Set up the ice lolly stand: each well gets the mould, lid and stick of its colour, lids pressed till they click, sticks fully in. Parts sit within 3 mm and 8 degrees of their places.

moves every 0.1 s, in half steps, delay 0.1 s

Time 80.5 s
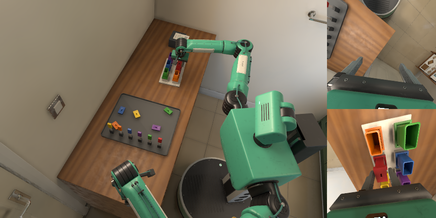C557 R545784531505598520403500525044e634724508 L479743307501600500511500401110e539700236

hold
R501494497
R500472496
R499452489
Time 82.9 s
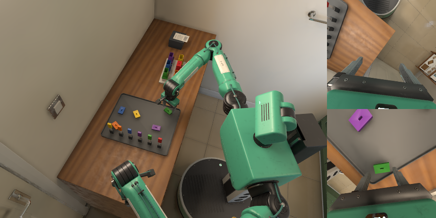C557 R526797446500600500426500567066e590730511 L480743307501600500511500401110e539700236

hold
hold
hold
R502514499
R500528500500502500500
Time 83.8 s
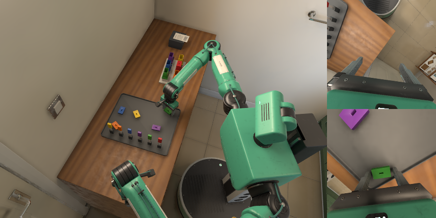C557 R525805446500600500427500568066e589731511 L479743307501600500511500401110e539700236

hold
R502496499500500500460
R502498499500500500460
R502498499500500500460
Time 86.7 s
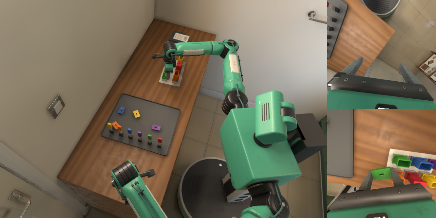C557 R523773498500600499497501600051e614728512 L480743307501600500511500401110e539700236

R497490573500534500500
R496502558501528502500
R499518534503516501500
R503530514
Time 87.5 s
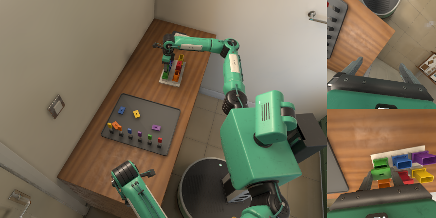C557 R522776516500600500524500597051e614727512 L480743306501600500511500401110e539700236

hold
hold
R501510497
R501522497e496508502
R501520497
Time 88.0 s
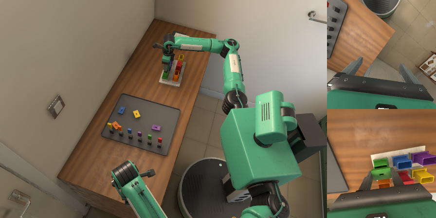C557 R522777516500600500524500597051e614727512 L480743306501600500511500401110e539700236

R501508497
hold
R504498498
hold
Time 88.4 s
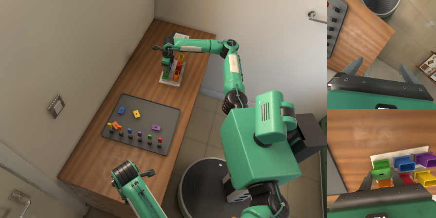C557 R521780516500600500524500597051e614728512 L480743307501600500511500401110e539700236

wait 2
R504500498
R504504498
R504508498498500501500
R502510499
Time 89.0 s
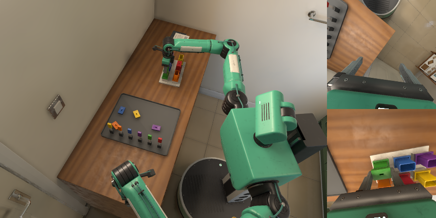C557 R522781516500600500524500597051e615728512 L480743306501600500511500401110e539700236

R502510499
R503512496
R503512496
R502518499
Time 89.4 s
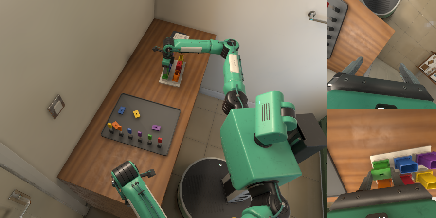C557 R522783516499600500524501597051e615727512 L480743306501600500511500401110e539700236

hold
R502518499
hold
R502518499500500500500
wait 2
R502508499
R502500499500500500510
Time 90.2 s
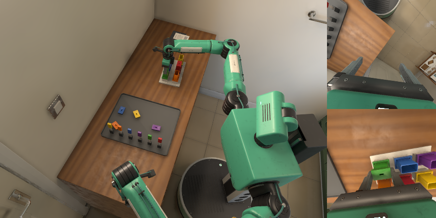C557 R522783516499600500524500597051e615727512 L480743306501600500511500401110e539700236

hold
R502498499
hold
R503490496
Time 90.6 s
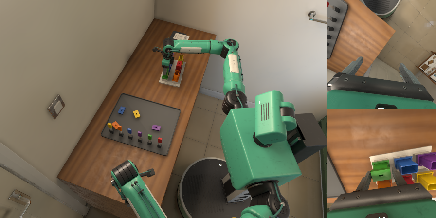C557 R521784516500600500524500597061e615727512 L479743307501600500511499401110e539700236

R501472497
R499454494500502500500
R488446477500508500500
R478452457500514500497
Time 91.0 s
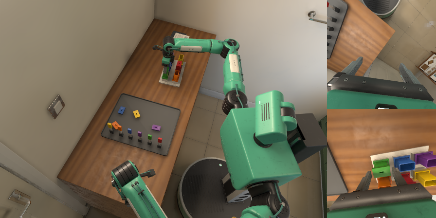C557 R521779515499600500525500597061e615727512 L480743307501600500511500401110e539700236

R465476435500520500500
R454502418500526500500
R450518409500530500500
R449520407500532500500
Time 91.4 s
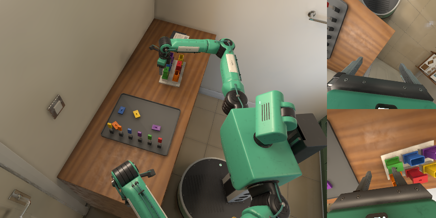C557 R514773503499600500538500592061e606727512 L480743306501600500511500401110e539700236

R449520407500530500496
R450520406500530500495
R450520406500530500500
R450520409500530500500
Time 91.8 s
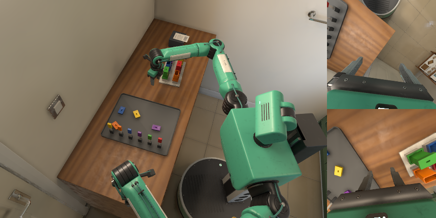C557 R502778483500600500558500581053e590729511 L480743307501600500511500401110e539700236

R450520409500530500500e413508479
R449520407500532500496e410504474
R448518405499532503500
R449520407501530502500
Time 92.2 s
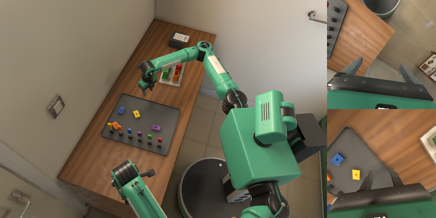C557 R490783464500600500575500566049e572730507 L480743307501600500511500401110e539700236

R450520411500528500500
R453520416500528500497
R462526429498524501500
R475534450498516501500
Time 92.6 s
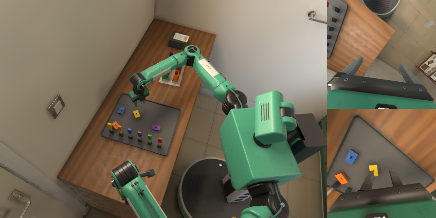C557 R479788445500600500588499548046e555733498 L479743306501600500511500401110e539700236

R488538472501508502500
R496536488
R500522496
R502510499
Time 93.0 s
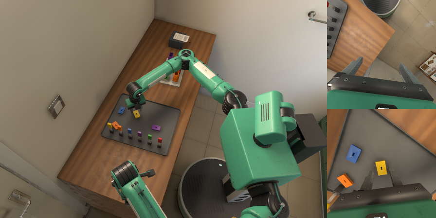C557 R475796438500600500591500541046e549736494 L480743307501600500511500401110e539700236

R502502499
hold
hold
R503512496
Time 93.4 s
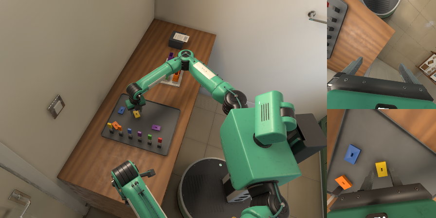C557 R475798438500600500591500541046e548737494 L480743306501600500511500401110e539700236

R504528496
R503534496499500498500
R501528497
R502516499
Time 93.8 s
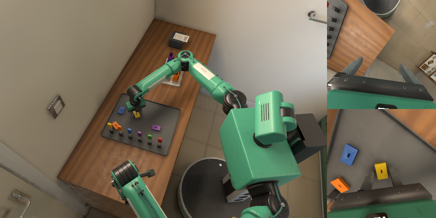C557 R475803438500600500591500541046e548738494 L480743306501600500511500401110e539700236

R504504498
hold
R502498499501500502460
R502498499501500502460
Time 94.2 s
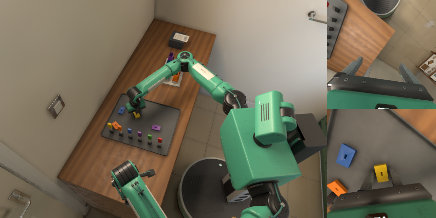C557 R475805438501600500591500541046e548739494 L480743307501600500511500401110e539700236

R502498499500500500460
R502498499500500500490
R502498499500500500490
R502498499500500500490
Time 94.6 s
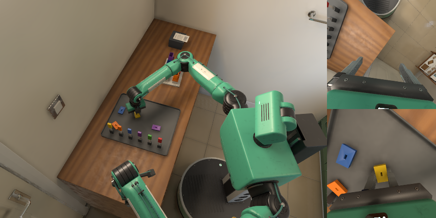C557 R475805438500600500591500541031e548739494 L480743306501600500511500401110e539700236

Re494492496
hold
hold
R504498498
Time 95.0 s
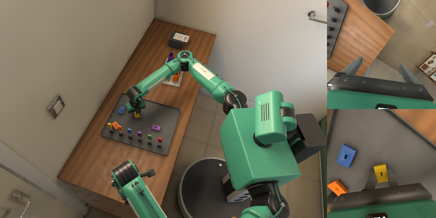C557 R475805438500600500591500541031e548738494 L480743306501600500511500401110e539700236

hold
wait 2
R501474497
R501446497
R502416499
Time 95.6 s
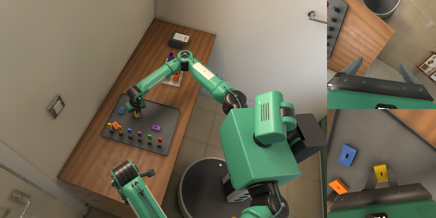C557 R475802438500600500591500541031e548737494 L479743307501600500511500401110e539700236

R503400501
R506394504
R511398512500502500500
R526424534500506500500
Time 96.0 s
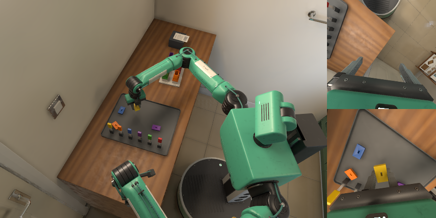C557 R475782439500600500591500541031e549732495 L480743306501600500511500401110e539700236

R540452558500512500500
R553476579500514500500
R560488588500516500500
R564494591502516499500
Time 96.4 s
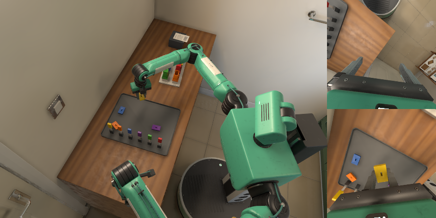C557 R484773452499600500594501533031e560729501 L480743307501600500511500401110e539700236

R561494590502516499500
R561494590499516498500
R563494589499516498500
R564494591502516499500
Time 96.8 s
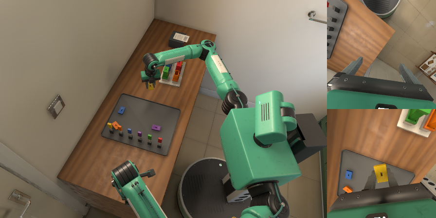C557 R498772472500600499598500521031e579729509 L480743306501600500511500401110e539700236

R562492592502516499500
R561492590500516500500
R562494592500516500500e578500508
R561494590502516499500e572504504
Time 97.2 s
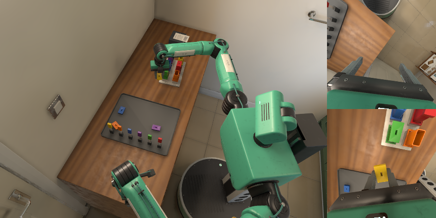C557 R511771492500600499600500509031e599728512 L480743306501600500511500401110e539700236

R561492590502516499500e568504502
R561492590500514500500e563502497
R564494591500514500500e561502496
R562494592502516499500
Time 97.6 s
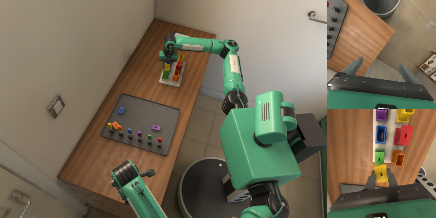C557 R524770511500600499600500498031e614728512 L480743307501600500511500401110e539700236

R561492590503516501500
R561494590503516501500
R564494591502516499500e535500494
R560492588502516499500e529506495
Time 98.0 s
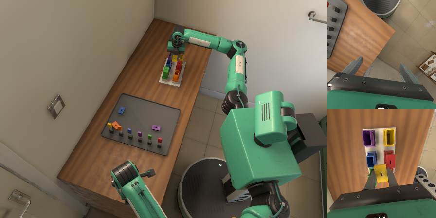C557 R537769531500600500599500486031e626728510 L480743306501600500511500401110e539700236

R556494584500514500500
R548504568500512500500
R536516549502510499500
R521528528
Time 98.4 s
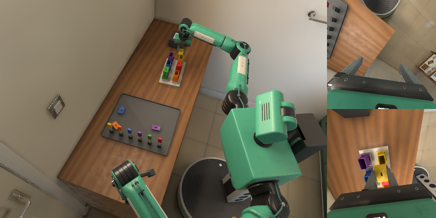C557 R548770547500600499597500477031e631728509 L480743307501600500511500401110e539700236

R510532511
R504522500
R502508499
R501500497
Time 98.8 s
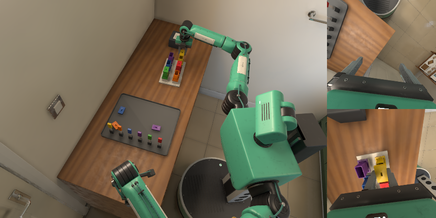C557 R550776550501600500597499475031e633728509 L479743307501600500511500401110e539700236

hold
hold
hold
R501510497501500502500
R498522496e499508503
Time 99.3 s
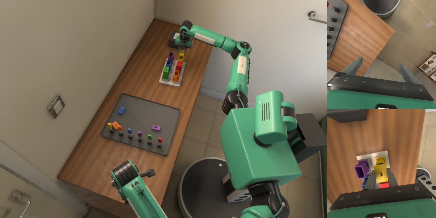C557 R550776550500600500597500475031e633728509 L480743306501600500511500401110e539700236

R501518497
R501508497
hold
hold
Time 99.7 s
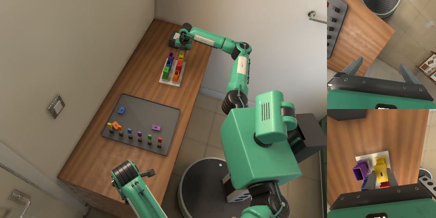C557 R550780550500600501597500475031e633729509 L480743307501600500511500401110e539700236

hold
R502498499
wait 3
R502500499
R502504499502500499500
R504508498
R504510498
